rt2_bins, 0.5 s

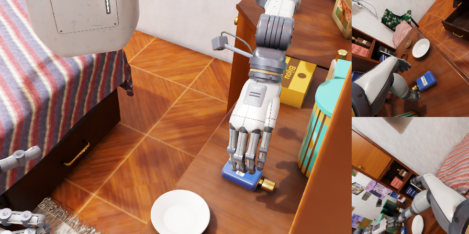R 552 -111 242, -3 100 2, 100 3 -2, 96, tips 15 -12 123, 21 106 124, 4 106 125, -13 107 122, -28 104 102. L 444 252 92, 16 11 -98, -72 70 -3, 78, tips 15 0 125, 21 -94 126, 4 -93 125, -12 -94 121, -28 -95 107. Camera 927 -12 711, -69 17 -71, 24 97 0

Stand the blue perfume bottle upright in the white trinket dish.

0 128 128 128 128 128 128 0 128 128 128 128 128 128 128 128 128 128 128 128 128 128 128 130 127 123 133 130 125 48 128 128 128 128 128 128 128 128 128 128 128 128 128 128 128
